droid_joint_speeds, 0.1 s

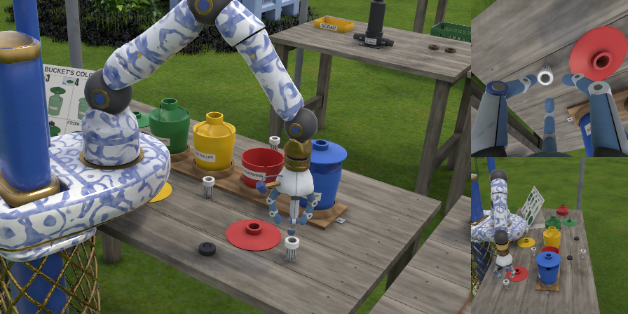R joints 52 41 -7 103 8 37 -112, 308 -396 105, -1 0 -100, 67 74 0, 47, tips 0 -32 147, 27 16 147, -27 16 146. Torso joints 581. Base. Camera -604 -1228 875, 59 67 -44, 77 -64 4

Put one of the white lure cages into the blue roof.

[0.03, 0.09, 0.02, -0.01, 0.01, -0.08, -0.02, 0.66, 0.000, 0.000, 0.000, 0.000, 0.000, 0.000, 0.000, 0.000, 0.000, 0.000, 0.000, 0.000, 0.00]
